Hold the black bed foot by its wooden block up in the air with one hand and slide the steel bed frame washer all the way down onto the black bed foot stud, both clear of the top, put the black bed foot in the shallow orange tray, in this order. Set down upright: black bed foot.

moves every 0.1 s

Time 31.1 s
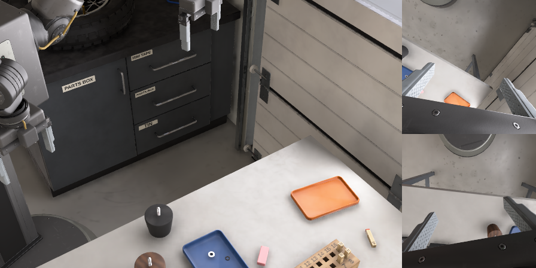C543 R407703443500600500561500580110e355603415 L499680533500600500561500580110e455611578

hold
B505500506
B518500520
B534501537
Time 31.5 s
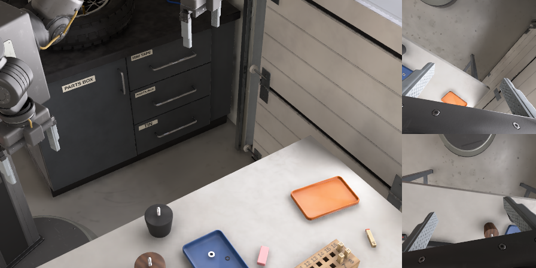C543 R412702444501600500557500582110e360603413 L501679537501600500557500582110e456611579

L505503499 B545502549
R507502499 B549502553
L503502501 B545502548
B534501538
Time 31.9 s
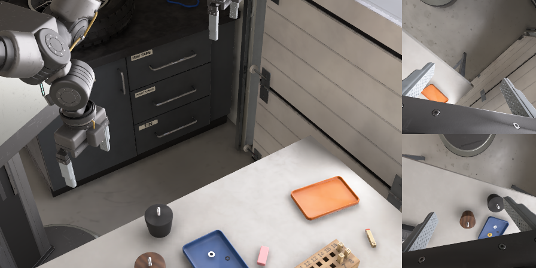C543 R442703444499600500544500590110e392603407 L515681549499600500544500590110e461611585

B517501519
hold
R494499499 L495496499
L498498498
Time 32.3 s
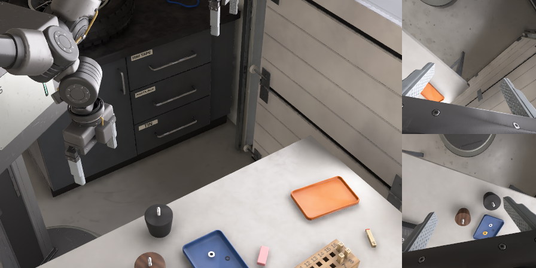C543 R443703444500600500543500590110e399603406 L515680551500600500543500590110e462611586

hold
hold
hold
hold
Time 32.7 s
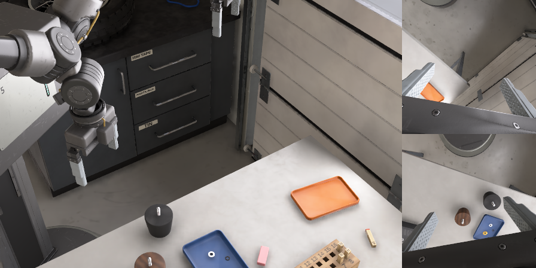C543 R444703444500600500543500590110e399603406 L516681551500600500543500590110e463611586

hold
hold
hold
R505504499501509500460
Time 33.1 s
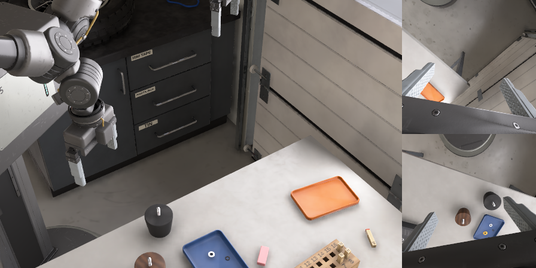C543 R444703444500600500543500590110e399603406 L515681551500600500543500590110e462611586

R508507498501518500460
R511509497501524500460
R512509496501526500460
R513510496502527500460
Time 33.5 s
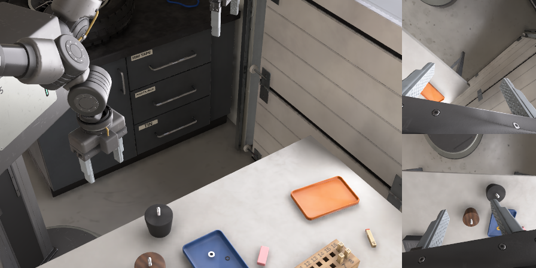C543 R448707443500600502570499571063e403607404 L515680551500600500543500590110e462611586

R513511497502528500460
R514511497502529500500e512510496
R514512496502531500500
R516512495502533500500
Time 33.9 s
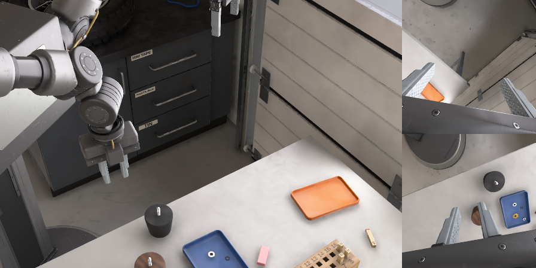C543 R454711442501600504593497537030e408611402 L515680551500600500543500590110e462611586

R516514496502535501500
R518514495502538502500
R519515495503540502500
R520516495503542502500e514519492
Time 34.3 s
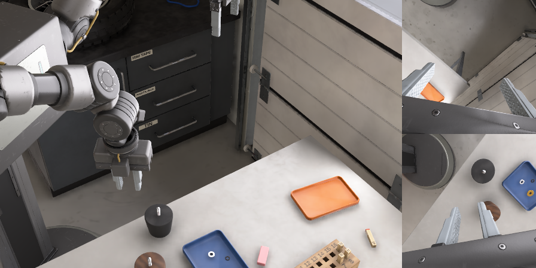C543 R461717440501600507599500485030e414618398 L515681551500600500543500590110e462611586

R520516495503544502500e514519493
R521517495503545503500e515521493
R522518494504547503500e516524491
R522519494504548504500
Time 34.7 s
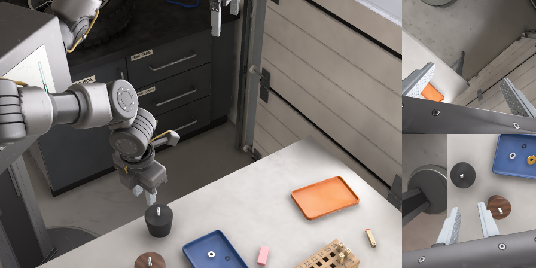C543 R470724438502599511571506430030e420627396 L515680551500600500543500590110e462611586

R523518494504548504500
R523518494504548505500
R523518494504548506500
R522518494504548506500
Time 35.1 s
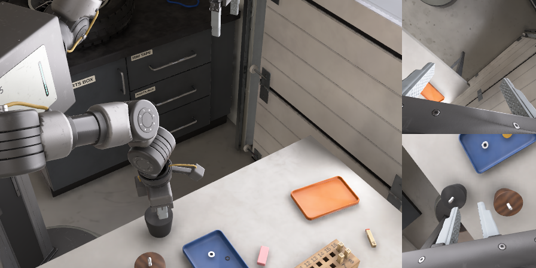C543 R479731436503599515513514402030e426638393 L515680551500600500543500590110e462611586

R522518494504548506500
R522518494504546506500
R521517494504545507500e511524500
R520516495504542507500e510522502
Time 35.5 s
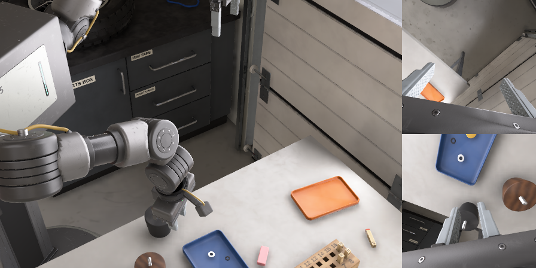C543 R487738433504598518451518414030e431649392 L515680551500600500543500590110e462611586

R519515496504540507500
R518515496504538506500
R517514495503537506500
R516513495503535506500
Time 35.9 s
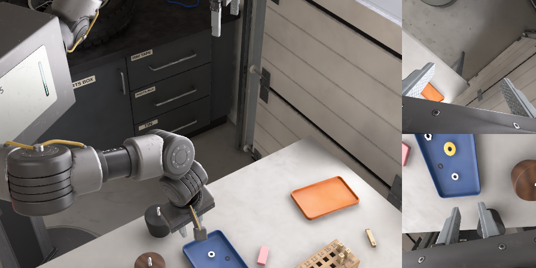C543 R495744432505598521414515451030e435658392 L515680551500600500543500590110e462611586

R515512496503532507500
R515512497504530506500
R514511497503528506500
R513511496503526505500
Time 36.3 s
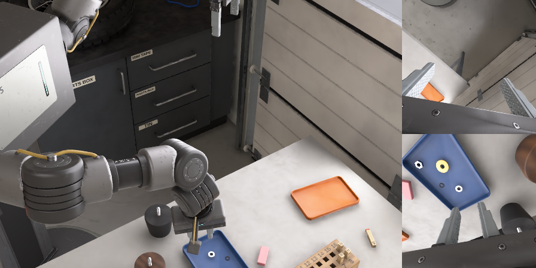C543 R500748430505597523401508490030e438666395 L515681551500600500543500590110e462611586

R512509497503525505500
R511509497503524505500
R510508497502522505500
R507506498501514504500
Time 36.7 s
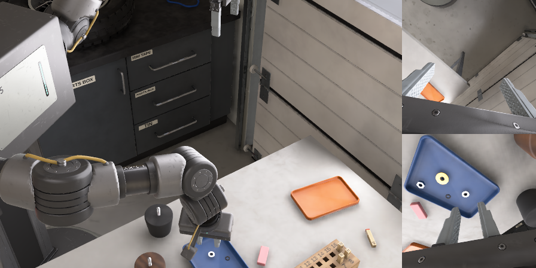C543 R505752429506597525402501522030e440671398 L515680551500600500543500590110e462611586

R503502500501506502500
hold
R499500500500500499500
hold
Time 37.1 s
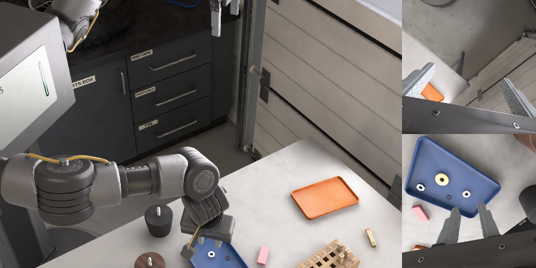C543 R505752429506597525403500524030e441672399 L515680551500600500543500590110e462611586

R500500499
hold
hold
L500500502500501500500
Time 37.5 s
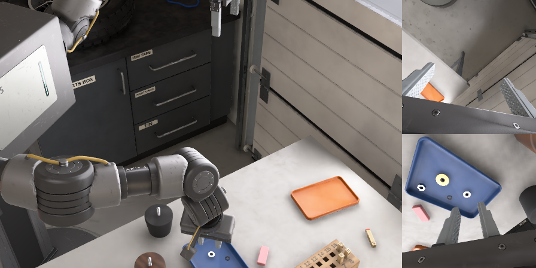C543 R505752429506597525403500524030e441672399 L515681551500600500543500590110e462611586

L501501504499504499500
L502502507499507498500
L504504510498509497500
L505505513497512497500
